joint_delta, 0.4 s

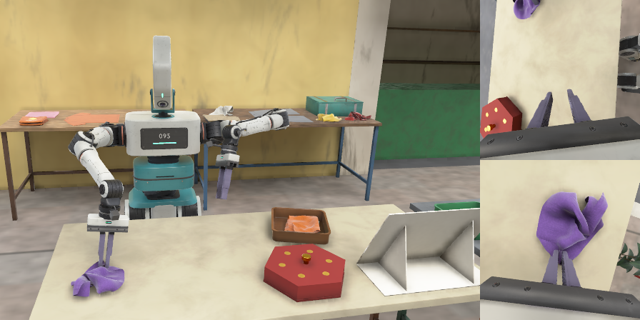R joints 100 17 -125 50 -73 70 24, 653 -241 818, 14 -14 -98, 8 -99 15, 10. L joints 126 62 -115 127 94 -65 -16, 441 200 951, 36 -21 -91, -92 -20 -32, 38. Torso joints 286. Base. Camera 2008 -117 1606, -93 23 -30, 23 97 4

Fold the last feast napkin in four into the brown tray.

R516508501525498502519495
